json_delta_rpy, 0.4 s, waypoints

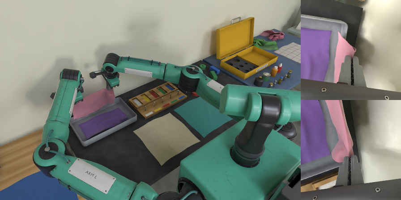R 822 57 1008, 37 1 -93, 93 1 37, 2. L 818 252 1008, 37 -1 -93, 93 1 37, 2. Base. Camera -89 434 1748, 61 -44 -65, -59 -81 0

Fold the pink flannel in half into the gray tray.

{"right": {"position": {"x": -5.3, "y": 0.2, "z": -26.6}, "rotation": {"roll": 0.0, "pitch": -0.1, "yaw": 0.0}, "grip": 0.00}, "left": {"position": {"x": -5.5, "y": -0.4, "z": -25.9}, "rotation": {"roll": 0.0, "pitch": -0.1, "yaw": 0.0}, "grip": 0.00}, "base": {"forward": 0.1, "left": 0.2, "turn_left": 0.0}}
